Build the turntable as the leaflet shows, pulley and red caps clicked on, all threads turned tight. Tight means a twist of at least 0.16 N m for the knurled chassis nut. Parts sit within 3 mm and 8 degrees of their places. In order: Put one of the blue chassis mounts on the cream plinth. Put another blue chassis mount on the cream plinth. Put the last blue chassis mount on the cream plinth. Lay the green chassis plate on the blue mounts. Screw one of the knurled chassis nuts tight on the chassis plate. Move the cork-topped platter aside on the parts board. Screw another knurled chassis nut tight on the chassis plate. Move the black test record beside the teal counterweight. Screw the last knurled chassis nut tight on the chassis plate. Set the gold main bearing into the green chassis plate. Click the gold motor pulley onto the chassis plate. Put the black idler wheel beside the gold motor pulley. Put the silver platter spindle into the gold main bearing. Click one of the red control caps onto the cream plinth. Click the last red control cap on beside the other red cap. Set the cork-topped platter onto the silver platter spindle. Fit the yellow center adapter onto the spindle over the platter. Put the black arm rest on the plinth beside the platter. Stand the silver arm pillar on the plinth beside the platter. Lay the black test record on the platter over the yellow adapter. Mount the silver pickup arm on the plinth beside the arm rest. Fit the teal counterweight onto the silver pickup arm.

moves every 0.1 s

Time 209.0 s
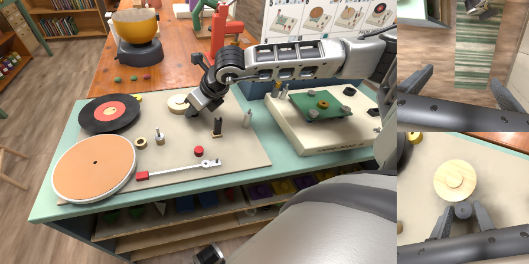C548 R496592356463587533567500575031e587533325 L394546237500600500503500400110e385521172 E468548

R500500500500500500469
hold
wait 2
R501492500
R505483501
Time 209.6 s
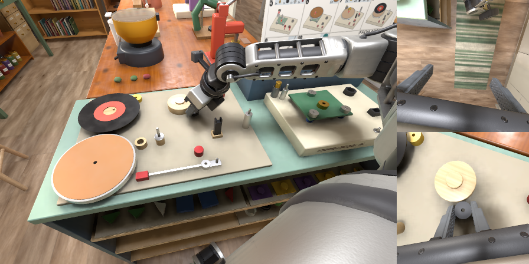C548 R497589356463587533566500575031e587533325 L394546237500600500503500400110e385521172 E468548

R515471502
R526462503
R536459504
R542461505
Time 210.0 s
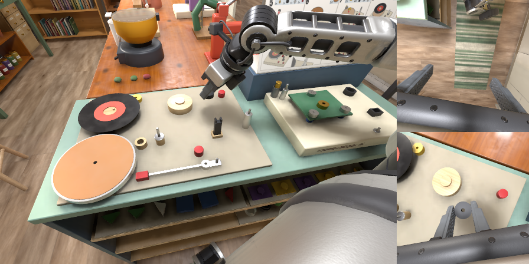C548 R509573358463586534567500575031e597529318 L394546237500600500503500400110e385521172 E468548

R549470506
R554479506
R557487507
R559493507
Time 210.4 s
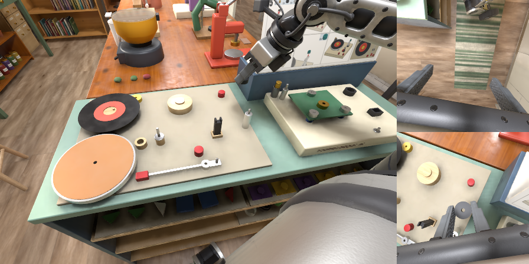C548 R533565361462586533566500575031e610527302 L394546237500600500503500400110e385521172 E468548

R560498507e521502462
R559499507e516503466
R556500506e512503471
R550501506e507502477
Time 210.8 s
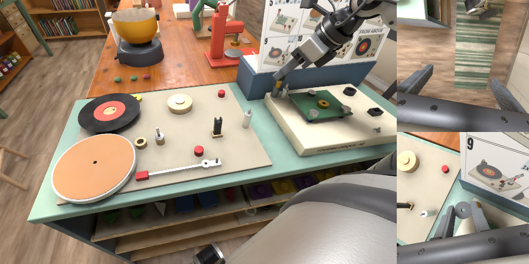C548 R559564364462586533567500575031e617528286 L394546237500600500503500400110e385521172 E468548

R535503504e504502485
R519506502e502502492
R508504501
hold
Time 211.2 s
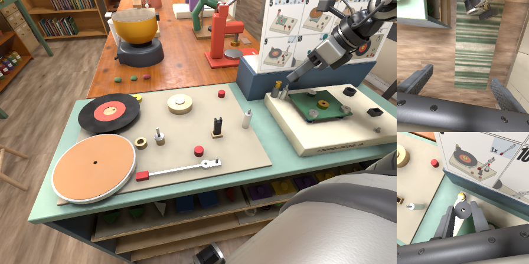C548 R566566364463587533566500575031e619529282 L394546237500600500503500400110e385521172 E468548

hold
hold
R497507502
R495513504
R496514504
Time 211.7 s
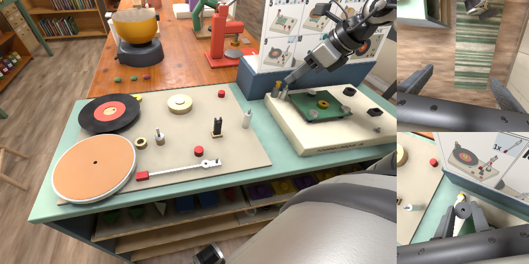C548 R565569365463587533566500575031e618528283 L394546237500600500503500400110e385521172 E468548

R499512502
R500507500
hold
hold
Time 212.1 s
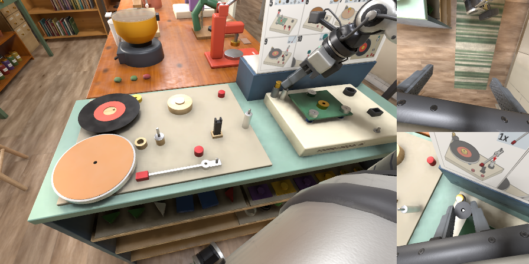C548 R565572366463587533567500575031e618528283 L394546237500600500503500400110e385521172 E468548

hold
R500503500
R500506500
R500508500
R500507500500500500510
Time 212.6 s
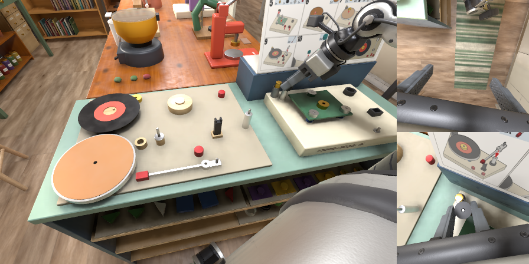C548 R565574366463587533567500575031e618528283 L394546237500600500503500400110e385521172 E468548

R500504500500500500508
hold
hold
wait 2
R500492500
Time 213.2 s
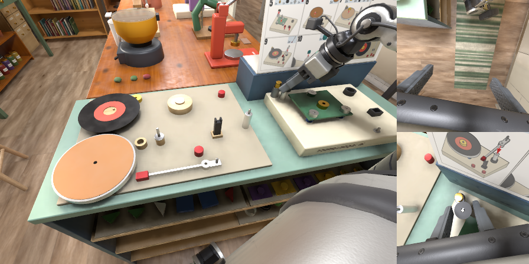C548 R565575366463587533567500575039e618528283 L394546237500600500503500400110e385521172 E468548

R497485499
R483482493498500498500
R468482487496500496483
R456488481495500494500
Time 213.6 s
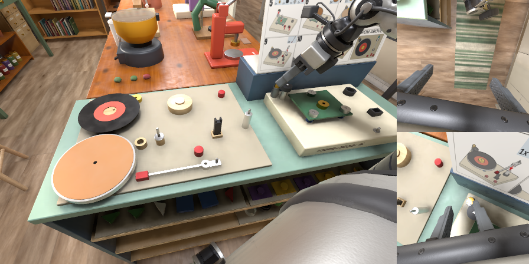C548 R558568363465589531567500575033e617527286 L394546237500600500503500400110e385521172 E468548

R449495478494500493500
R446498478494500493500
R446500477494500494500
R446500477494500494500
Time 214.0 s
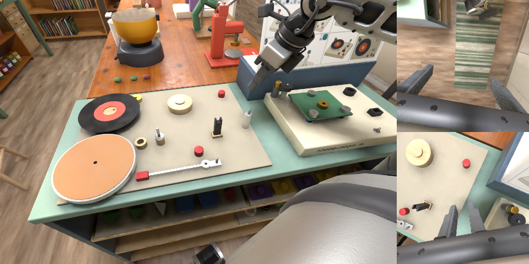C548 R535567353475594523566500575022e609527303 L394546237500600500503500400110e385521172 E468548

R446500477494500493500e461498548 Le501500500
R446500477494500493500
R447499478494500494500
R447501477493500494500
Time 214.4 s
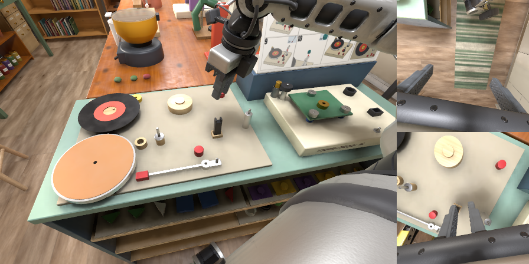C548 R511566343485598514566499575022e590525323 L394546237500600500503500400110e385521172 E468548

R446502477494500494500
R446503477494500493500
R447506477494499493500
R452514479495499495500e442498511
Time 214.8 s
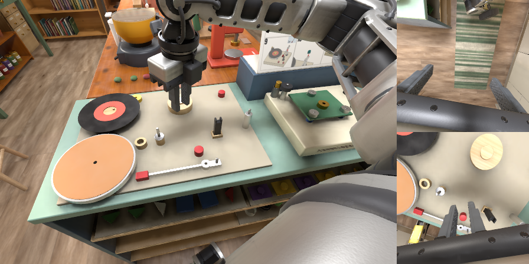C548 R487568333496600505566499575022e561524336 L394546237500600500503500400110e385521172 E468548

R460520483496500496500e453503506
R475519489497500498500 Le499500500
R489516495498500499500
R497510499
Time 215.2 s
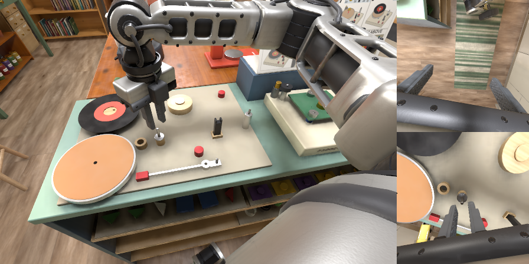C548 R476576327501600500566500575022e547527337 L394546237500600500503500400110e385521172 E468548

hold
hold
hold
hold
hold
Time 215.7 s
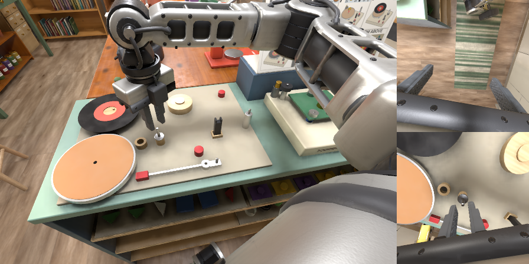C548 R475577327500600500566500575022e546527337 L394546237500600500503500400110e385521172 E468548

R500505500
R500511500
R500516500
R500518500
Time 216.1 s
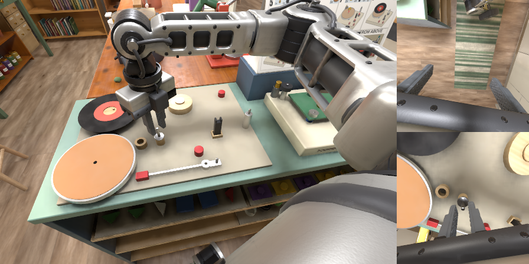C548 R475582327500600500566500575022e547529337 L394546237500600500503500400110e385521172 E468548

R501517500
R500512500
R500506500
R500502500
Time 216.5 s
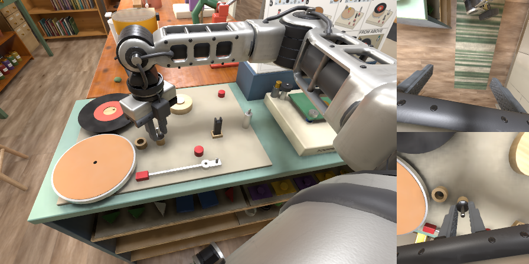C548 R475586327500600500566500575022e547532337 L394546237500600500503500400110e385521172 E468548

hold
R500500500500500500479
hold
hold
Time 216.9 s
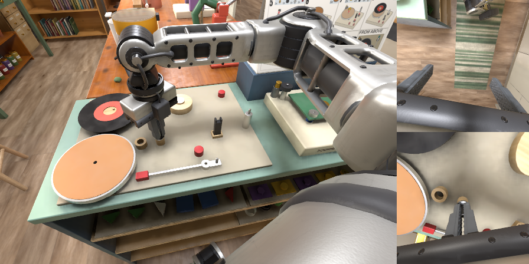C548 R475586327500600500566500575006e547532337 L394546237500600500503500400110e385521172 E468548

hold
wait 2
R500493500
R500487500
R500484500
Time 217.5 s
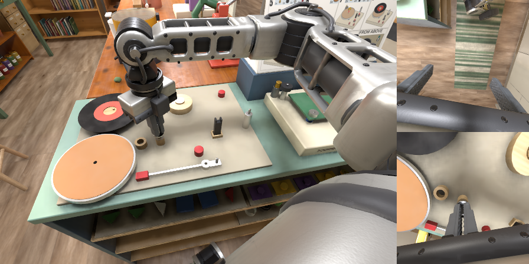C548 R475583327500600500566500575006e547531337 L394546237500600500503500400110e385521172 E468548

R501485500
R504487499e504491501
R510489499e512492500
R527492498e527496499
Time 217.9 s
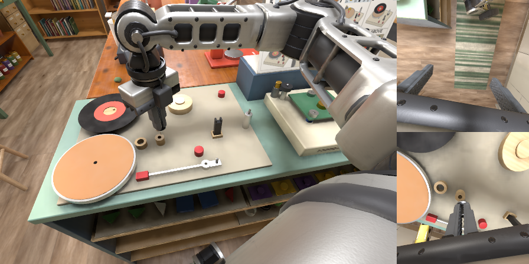C548 R479577327500600500566500575006e549527337 L394546237500600500503500400110e385521172 E468548

R544494497500500500500e543496495
R554494496e554499491
R557494496e558500485
R558494497
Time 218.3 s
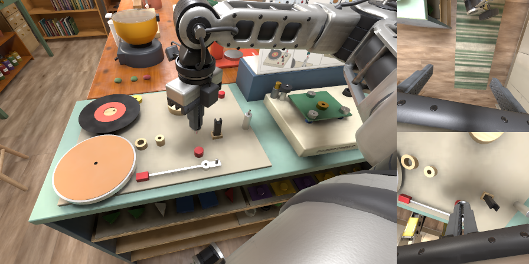C548 R503575325499600500566500575006e571527333 L394547237500600500503500400110e385522172 E468548

R559494498
R559493500
R559493503
R559494506
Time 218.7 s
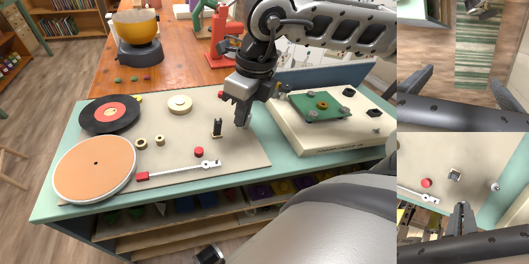C548 R528572326500600500566500575006e597527318 L394547237500600500503500400110e385522172 E468548

R559494510
R557493513e536503452
R556493516e528505456
R555493520e520504463
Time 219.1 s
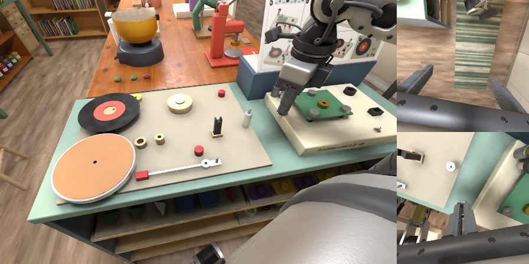C548 R554568332500600500566501575006e613527297 L394546237500600500503500400110e385521172 E468548

R554494523e514502470
R554494524e510502477
R553494525e507502484
R550494524e503501490
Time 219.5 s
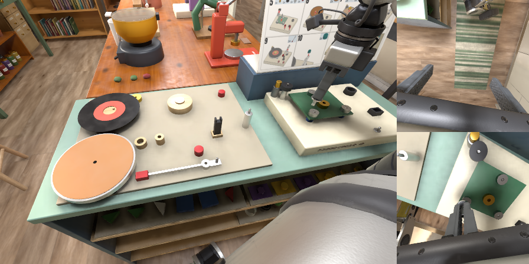C548 R577566343500600499566501575006e617528286 L394546237500600500503500400110e385521173 E468548

R545495522e502500494
R531499515e501500498
R517503509e500500499
R507503504e500500500
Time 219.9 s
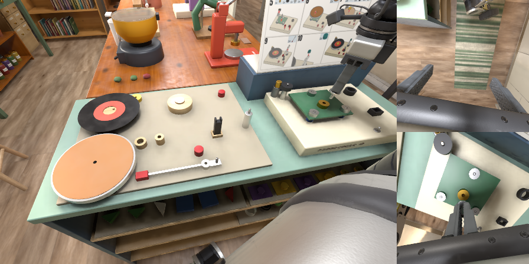C548 R589566348500600500566500575006e618528284 L394546237500600500503500400110e385521173 E468548

Re500500500
hold
hold
R497506503
R494512505
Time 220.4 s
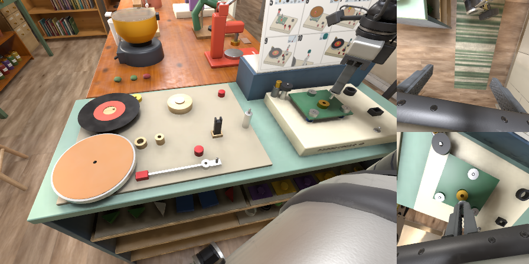C548 R589567349500600500566500575006e618528285 L394546237500600500503500400110e385521173 E468548

R496514504 L500500500
R498512501
R500507500
R500502500
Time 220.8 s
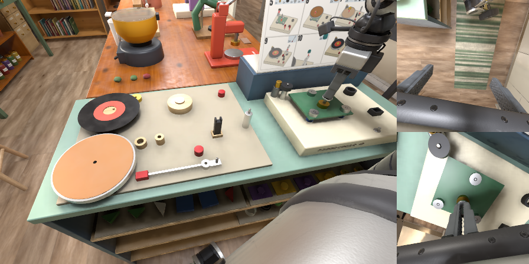C548 R588572350500600500566500575006e618527285 L394546237500600500503500400110e385521173 E468548

hold
hold
R500504500
R500508500
